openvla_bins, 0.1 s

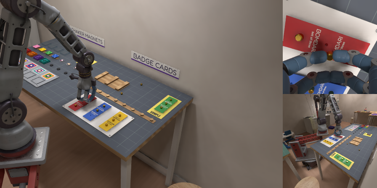R -279 31 1356, -4 81 59, 32 -54 77, 6, tips 18 -11 130, 18 12 130, -18 6 129, -18 -6 129. Base. Camera 1657, 5 -81 -58

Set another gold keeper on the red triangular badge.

127 128 128 128 128 128 0 128 128 128 128 128 128 128 128 128 128 128 128 128 128 128
